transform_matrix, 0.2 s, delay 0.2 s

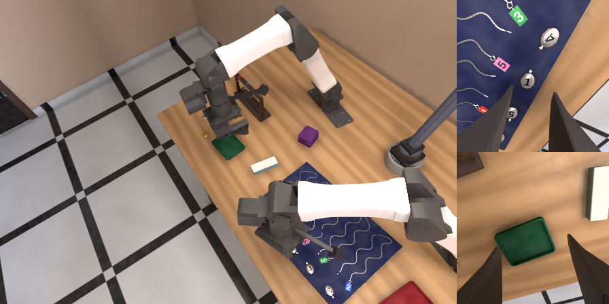R 398 -295 916, -3 4 -100, -4 100 4, 75. L 428 107 867, 0 -2 -100, 89 45 -1, 44. Camera 561 291 1682, -9 -55 -83, -91 38 -15
right matrix: -0.999 -0.038 -0.034 0.398 -0.040 0.998 0.038 -0.295 0.033 0.039 -0.999 0.916; gripper: 0.075
left matrix: -0.451 0.892 -0.001 0.428 0.892 0.451 -0.023 0.107 -0.020 -0.011 -1.000 0.867; gripper: 0.044

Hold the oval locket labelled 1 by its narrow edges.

left matrix: -0.448 0.894 0.002 0.433 0.894 0.448 -0.025 0.102 -0.024 -0.009 -1.000 0.862
